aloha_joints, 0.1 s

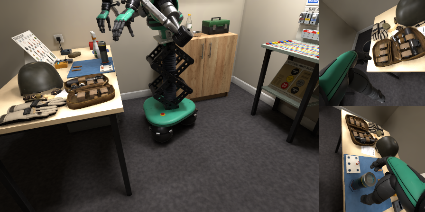R joints 69 34 -49 116 70 -84 10, 453 -11 1009, 0 1 -100, 53 85 1, 78, tips 15 0 124, 24 93 126, 6 93 125, -10 40 66, -21 39 60. L joints -13 54 57 133 54 -105 33, 347 478 1032, 0 1 -100, -85 -53 -1, 96, tips 15 12 123, 21 -106 124, 4 -106 125, -12 -107 122, -28 -104 102. Torso joints 231. Base. Camera 386 1552 1207, -17 -85 -51, -97 22 -5
[-0.222, 0.945, 0.990, 2.329, 0.943, -1.839, 0.583, 1.00, 0.015, 0.012, 0.123, 0.021, -0.106, 0.124, 0.004, -0.106, 0.125, -0.012, -0.107, 0.122, -0.028, -0.104, 0.102, 1.206, 0.590, -0.848, 2.019, 1.220, -1.468, 0.171, 0.81, 0.015, 0.000, 0.124, 0.024, 0.093, 0.126, 0.006, 0.093, 0.125, -0.010, 0.040, 0.066, -0.021, 0.039, 0.060, 0.231, 0.000, 0.000, 0.000]

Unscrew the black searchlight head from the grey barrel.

[-0.223, 0.938, 0.999, 2.335, 0.945, -1.843, 0.579, 1.00, 0.015, 0.012, 0.123, 0.021, -0.106, 0.124, 0.004, -0.106, 0.125, -0.012, -0.107, 0.122, -0.028, -0.104, 0.102, 1.206, 0.592, -0.847, 2.029, 1.220, -1.470, 0.176, 0.81, 0.015, 0.000, 0.124, 0.024, 0.094, 0.126, 0.006, 0.094, 0.125, -0.010, 0.040, 0.067, -0.021, 0.040, 0.059, 0.231, 0.027, -0.001, 0.019]
